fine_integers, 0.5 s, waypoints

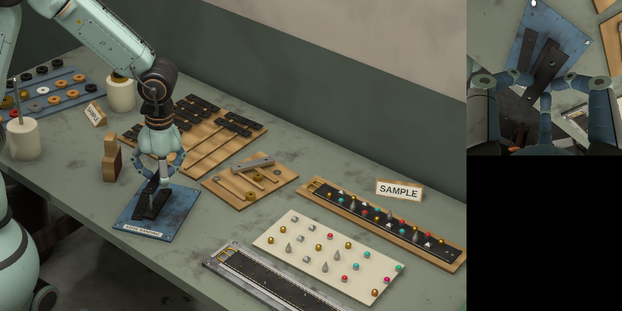R 229 -283 89, 0 1 -100, 34 -94 -1, 25, tips 0 -25 134, 15 11 131, -14 11 131. Base. Camera -756 -1236 1133, 65 49 -58, 62 -78 2
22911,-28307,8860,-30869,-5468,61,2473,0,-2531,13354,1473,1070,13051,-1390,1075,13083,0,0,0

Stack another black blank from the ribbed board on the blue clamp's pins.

22887,-28297,5709,-30871,-5474,56,1020,0,-1931,13029,1452,709,12950,-1350,776,12969,-5,8,0
